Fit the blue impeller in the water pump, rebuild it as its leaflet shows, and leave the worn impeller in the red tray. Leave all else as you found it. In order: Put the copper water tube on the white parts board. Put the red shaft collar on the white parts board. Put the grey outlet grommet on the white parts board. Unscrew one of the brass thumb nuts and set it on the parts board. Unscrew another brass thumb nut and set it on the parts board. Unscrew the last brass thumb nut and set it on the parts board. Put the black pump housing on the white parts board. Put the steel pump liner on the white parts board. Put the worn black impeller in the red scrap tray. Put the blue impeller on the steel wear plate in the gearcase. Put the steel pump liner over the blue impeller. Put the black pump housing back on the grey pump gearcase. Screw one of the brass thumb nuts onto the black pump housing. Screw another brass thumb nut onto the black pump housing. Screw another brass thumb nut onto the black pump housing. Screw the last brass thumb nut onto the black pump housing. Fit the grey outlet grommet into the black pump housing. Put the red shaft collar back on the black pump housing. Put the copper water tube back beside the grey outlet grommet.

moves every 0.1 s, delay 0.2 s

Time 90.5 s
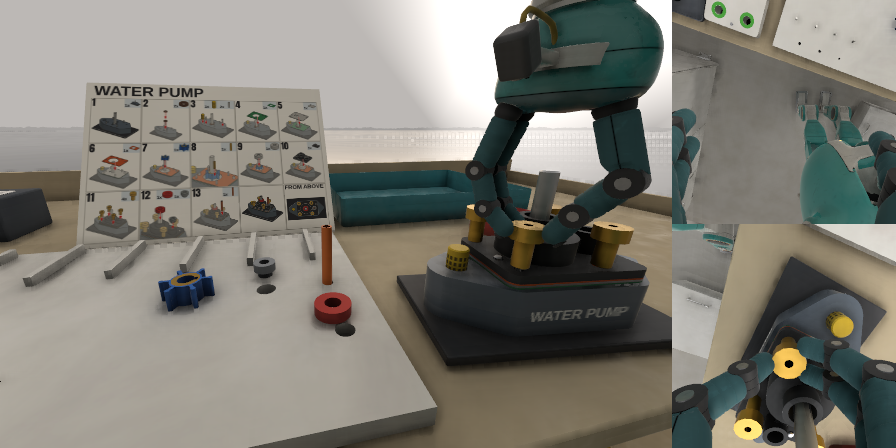C518 R540517306500600500425500566016t500484644i512518646m488518646e614459297 L410447244500600499588501548126t500575645i512426647m488426647e389423182 E471518

R499497500500441500500
R499497500499446500500
R499497499499466500500
R499497499500488500500
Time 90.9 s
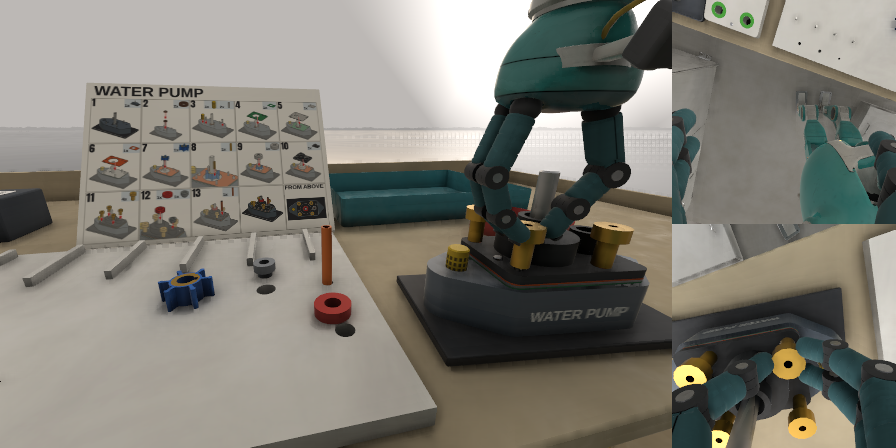C518 R540517306500600500400500494016t500484644i512517646m488518646e614460297 L410447244500600499588501548126t500575645i512426647m488426647e388423182 E471518

hold
hold
R499499498500501500500t500508497i500495498m500494498
R499500498500505500500t500501500i500500501m500500501
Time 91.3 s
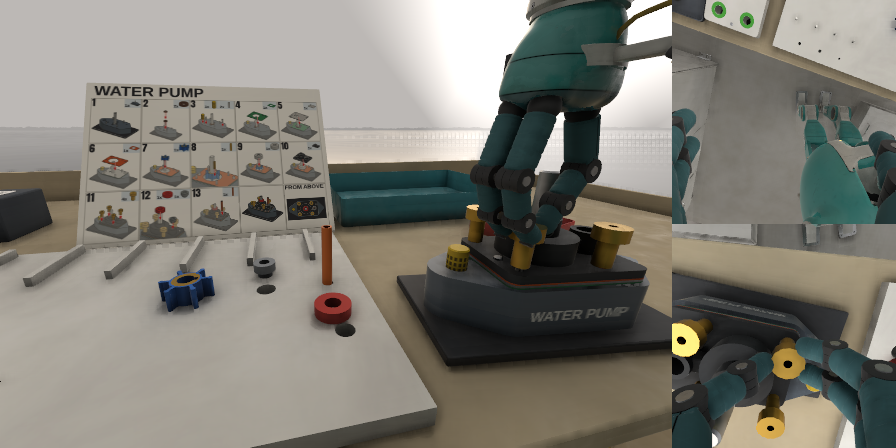C518 R540517306500600500407500464016t500484644i512517646m488518646e614461297 L410447244500600499588501548126t500575645i512426647m488426647e389423182 E471518

R500500498500517500500t500499500i500502500m500502500
R500501498500532500500t500499500i500502500
R500501498500545500500
R500500499500554500500
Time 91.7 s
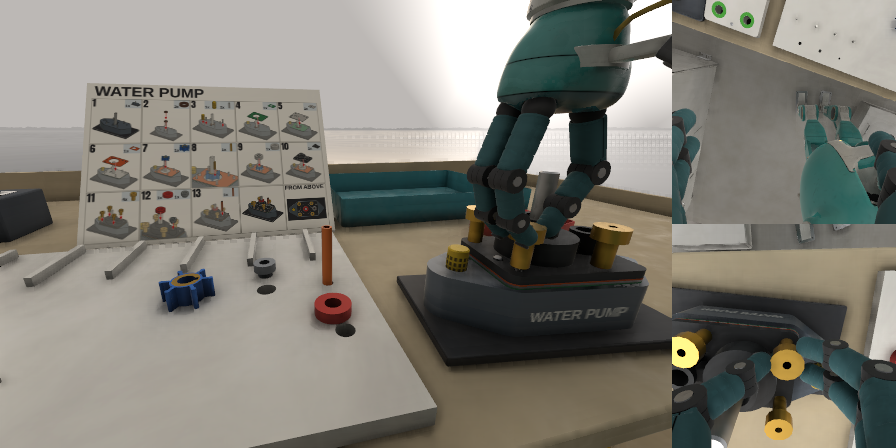C518 R540517306500600500402500482020t500482645i512518646m488520647e614461297 L410447244500600499588501548126t500575645i512426647m488426647e389423182 E471518

R500500499500558500500t500500499
R499500499500558499500e500494500
R499500499500559499500
R499499500501558500500
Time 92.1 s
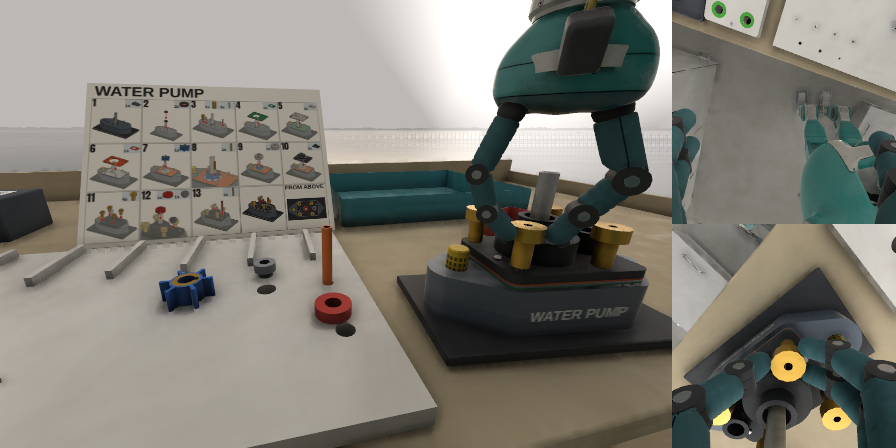C518 R540517306500600500419500559021t500482645i512519646m488521647e615460297 L410447244500600499588501548126t500575645i512426647m488426647e389423182 E471518

R500500500501558500500
R500500500500555500500i500499500
R499500500500533500500
R500500500500511499500
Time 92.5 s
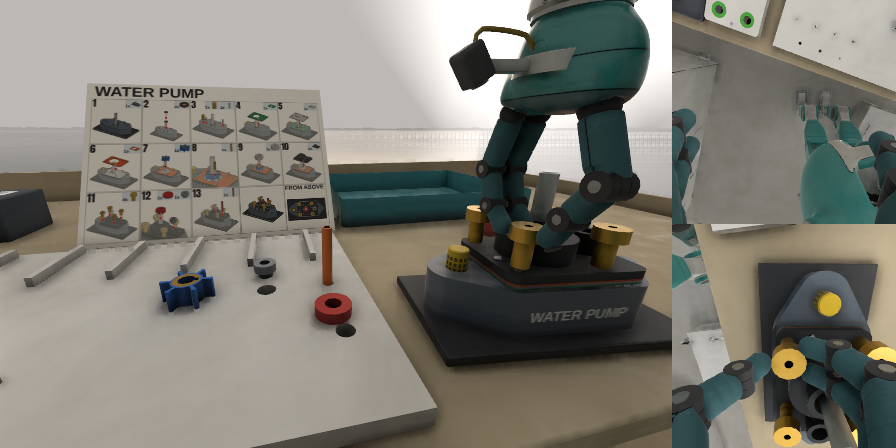C518 R539517305500600500494500600021t500482644i512519646m488520646e614459297 L410447244500600499588501548126t500575645i512426647m488426647e389423182 E471518

R501500500500502500500
hold
R500500499
Ri500498499
